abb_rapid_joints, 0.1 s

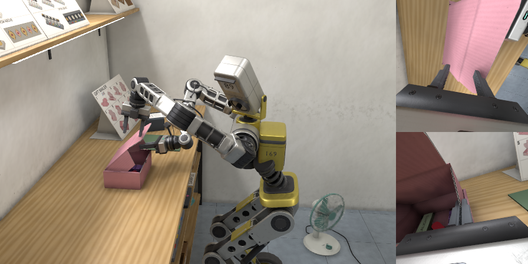R joints 115 6 -127 115 -158 86 132, 523 0 103, 98 6 -18, 5 -100 -4, 2. L joints 132 26 -112 77 -63 91 -40, 510 148 234, 20 3 -98, -98 -9 -20, 56. Torso joints 233. Base. Camera -35 1635 863, 16 -91 -37, -98 -18 0
T_ROB_R: MoveAbsJ [115.1,5.6,-126.9,115.2,-157.7,86.2,132.4], vmax, fine, tool0;
T_ROB_R: g_MoveTo 2.3;
T_ROB_L: MoveAbsJ [132.2,26.0,-111.6,76.5,-63.0,90.9,-39.7], vmax, fine, tool0;
T_ROB_L: g_MoveTo 55.7;
Set_torso [232.9];
Set_base [0.0,0.0,0.0];

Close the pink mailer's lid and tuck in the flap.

T_ROB_R: MoveAbsJ [115.0,5.6,-126.8,115.2,-157.8,86.3,132.5], vmax, fine, tool0;
T_ROB_R: g_MoveTo 0.0;
T_ROB_L: MoveAbsJ [131.3,29.3,-112.4,84.9,-64.9,86.8,-35.3], vmax, fine, tool0;
T_ROB_L: g_MoveTo 56.2;
